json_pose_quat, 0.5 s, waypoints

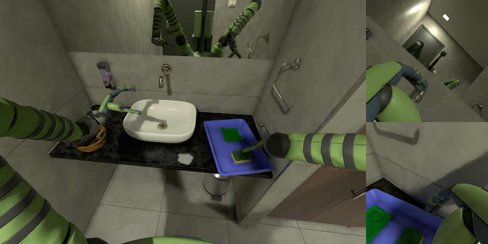R 530 -275 979, 40 30 -86, 42 -90 -12, 118, tips 15 -26 142, 23 108 144, 6 108 144. L 598 281 1155, 48 -87 -12, -86 -43 -29, 118, tips 15 27 141, 23 -110 144, 6 -110 144. Camera 55 9 1546, 73 8 -68, 11 -99 0
{"right": {"position": [0.530, -0.275, 0.979], "rotation": [0.110, -0.946, -0.195, -0.236], "gripper": 0.118, "thumb": [0.015, -0.026, 0.142], "index": [0.023, 0.108, 0.144], "middle": [0.006, 0.108, 0.144]}, "left": {"position": [0.598, 0.281, 1.155], "rotation": [0.252, 0.581, -0.470, 0.615], "gripper": 0.118, "thumb": [0.015, 0.027, 0.141], "index": [0.023, -0.110, 0.144], "middle": [0.006, -0.110, 0.144]}}

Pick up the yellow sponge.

{"right": {"position": [0.572, -0.243, 0.938], "rotation": [0.080, -0.926, -0.240, -0.279], "index": [0.023, 0.109, 0.144], "middle": [0.006, 0.107, 0.144]}, "left": {"rotation": [0.252, 0.581, -0.471, 0.615]}}
